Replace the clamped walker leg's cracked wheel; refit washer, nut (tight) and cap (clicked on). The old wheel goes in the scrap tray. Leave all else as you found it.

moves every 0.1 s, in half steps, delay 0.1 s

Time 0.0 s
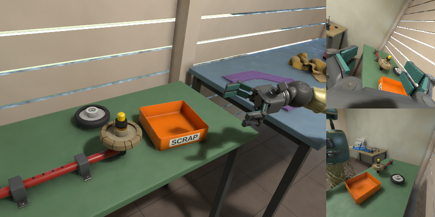C532 R563592408405507469468479592112e733601396

hold
R498498499
R496496500
R493494501499500502500
R488490503497502503500
R482486507494502504500
R475482507494502504500
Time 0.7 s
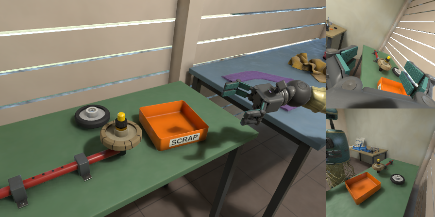C532 R562590408405506469469480593112e731601397

R470480509493504506500e478492526
R467476512493506506500e475490528
R461474514491506507500e471488533
R459472515489506506500e470488535
R454470517489506506500e461486540
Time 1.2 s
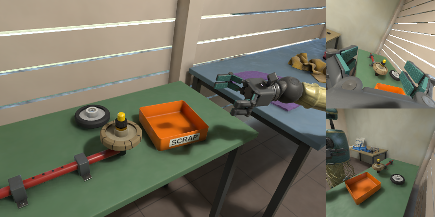C532 R554585412404499472473485595112e725599405

R450470520487508505500e459488541
R446470520487510505500e456484542
R441470521485510505500e455478544
R439474522484510502500
R434476522485512500500
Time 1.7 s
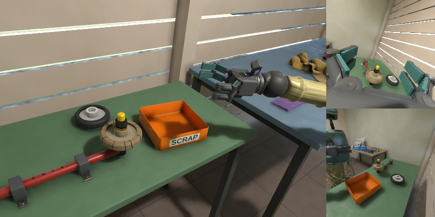C532 R540577417402491480480496598112e714594416

R432478521486514498500
R431480521484514497500
R429484520484514496500
R427488519486514492500
R427496515485514489500
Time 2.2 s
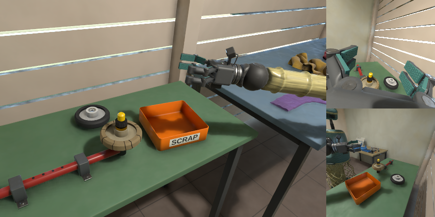C532 R521572424401491492491511599112e697586428

R425500512487516486500
R427504508487516484500e423456533
R429508505488516482500e427458530
R433516500488516477500e422456526
R436516497490514476500
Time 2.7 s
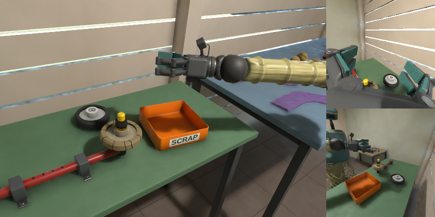C532 R502572428400505506507524597112e677574438

R440520492493514475500
R446522488494514474500
R452526486495514472500
R457526484495512472500e429448505
R463526480497510471500e432450502
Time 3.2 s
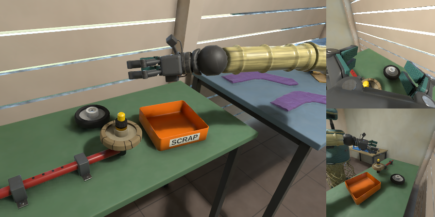C532 R486578426406528517525528593112e657560442

R469524480499510471500e434450498
R474524478499510471500e435450494
R480526474499510471500
R484522476501508472500
R488520477500508474500
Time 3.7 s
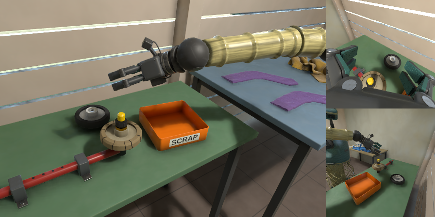C532 R478586421418552524540521589112e639547441

R492518477502508475500
R495516476502506475500
R499514478501504477500
R500512480502504479500
R501510483501504483500
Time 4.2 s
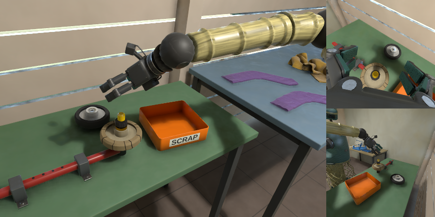C532 R476591415434569529548510587112e626536437

R501508483502504486500
R502506486502504486500
R503504488501502487500
R502502490501502492500
R503502493
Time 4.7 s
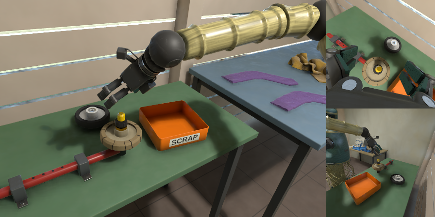C532 R477593411445577532552502586112e619530434

R502502496502500496500
hold
hold
hold
R499508508500500500460
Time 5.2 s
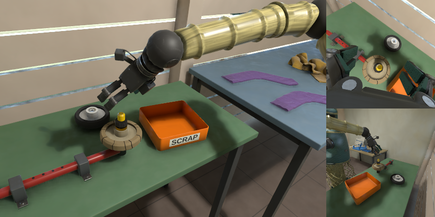C532 R477593410447579532552500585112e618529434

R497522516500500500460
R497538516500500500460
R498546510500500500460
R499542502500500500463
R499536497
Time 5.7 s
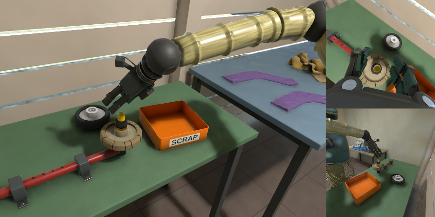C532 R477601413447579532552500585056e617532435

R501534498
R500532500
R500528500
R498520499
R499510497
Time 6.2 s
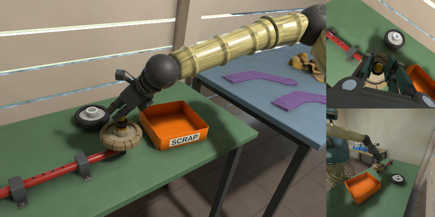C532 R477610413447579532552500585030e615536436

hold
hold
R501498498
R501492498
R501490498
